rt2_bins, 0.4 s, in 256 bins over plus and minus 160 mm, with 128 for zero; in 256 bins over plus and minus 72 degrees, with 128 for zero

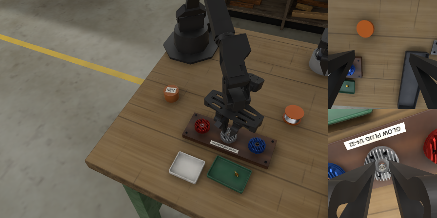R 415 -195 900, 0 0 -100, -24 -97 0, 17. L 285 11 1069, -6 -3 -100, 1 100 -3, 66. Camera 853 -95 1557, -52 -36 -78, -46 88 -10

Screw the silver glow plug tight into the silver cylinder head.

0 128 128 128 128 128 129 255 128 128 128 128 128 128 0
